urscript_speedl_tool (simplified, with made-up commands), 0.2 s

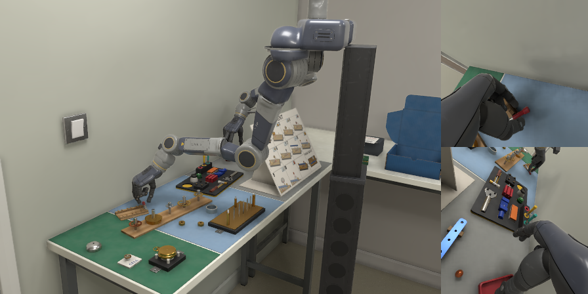R 75 578 1868, 0 100 0, -64 0 -77, 95, tips 15 -8 124, 24 102 125, 6 102 125, -10 40 66, -21 39 59. L -273 640 1385, 0 100 2, 96 0 29, 9, tips 15 -30 124, 15 -64 125, 6 -43 74, -10 -40 66, -22 -39 60. Base. Camera 666, 0 30 95, 100 -2 0

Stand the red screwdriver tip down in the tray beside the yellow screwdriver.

right: speedl(in_tool([0.000, 0.000, 0.000, 0.00, 0.00, 0.00]), a=5)
right: rq_move(2)
right: set_thumb([0.000, 0.000, 0.000])
right: set_index([0.000, 0.000, 0.000])
right: set_middle([0.000, 0.000, 0.000])
right: set_ring([0.000, 0.000, 0.000])
right: set_little([0.000, 0.000, 0.000])
left: speedl(in_tool([-0.002, -0.002, 0.048, 0.00, 0.00, 0.03]), a=5)
left: rq_move(231)
left: set_thumb([0.000, 0.000, 0.000])
left: set_index([0.000, 0.000, 0.000])
left: set_middle([0.000, 0.000, 0.000])
left: set_ring([0.000, 0.000, 0.000])
left: set_little([0.000, 0.000, 0.000])
set_base([0.000, 0.000, 0.00])
